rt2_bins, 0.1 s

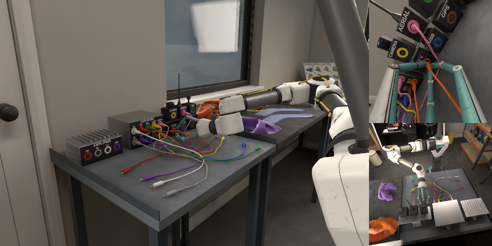R 824 -266 20, 95 -3 -31, -31 1 -95, 5, tips 0 -18 198, 5 2 199, -3 2 199. Base. Camera 87 522 357, 64 -72 -26, -75 -66 0

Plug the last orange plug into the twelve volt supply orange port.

0 129 128 128 128 128 128 238 128 128 128 128 128 128 128 128 128 128 128 128
